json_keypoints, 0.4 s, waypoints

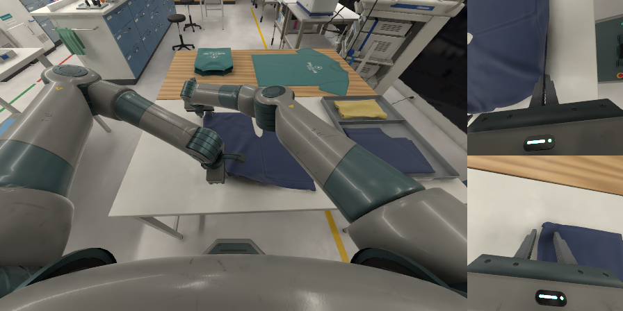R 803 151 845, 52 -4 -85, 0 -100 5, 46. L 423 35 864, 21 -14 -97, -98 0 -21, 4. Base. Head 0 54. Camera 129 2 1413, 58 0 -82, 0 -100 0
{"right": {"points": [740.4, 155.6, 947.0, 802.7, 183.5, 842.9, 802.6, 117.6, 846.1]}, "left": {"points": [398.4, 51.8, 980.6, 411.7, 34.6, 862.0, 434.8, 34.6, 866.9]}, "base": [0.0, 0.0, 0.000], "head": [0.000, 0.951]}

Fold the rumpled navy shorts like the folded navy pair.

{"right": {"points": [740.9, 154.8, 945.6, 803.1, 182.6, 841.5, 803.0, 116.8, 844.7]}, "left": {"points": [398.5, 51.9, 980.7, 410.7, 34.8, 861.9, 435.7, 34.8, 867.2]}, "base": [0.1, 0.1, 0.000]}
